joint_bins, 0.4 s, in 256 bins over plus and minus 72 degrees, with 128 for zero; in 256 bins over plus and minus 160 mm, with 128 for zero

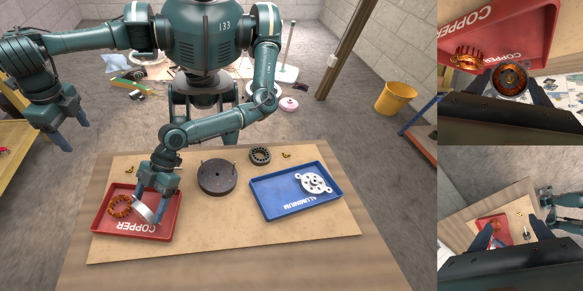R joints 96 67 -77 101 -84 109 -43, 432 -358 224, 0 0 -100, -98 20 0, 77. L joints 69 -10 -76 62 -146 58 30, 591 -194 86, 60 -40 -69, 66 74 15, 78. Torso joints 342. Base. Camera 833 -47 633, -63 10 -77, 11 99 4

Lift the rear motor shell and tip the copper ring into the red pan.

128 128 128 128 128 128 128 179 121 134 120 137 101 113 150 157 127 128 128 128
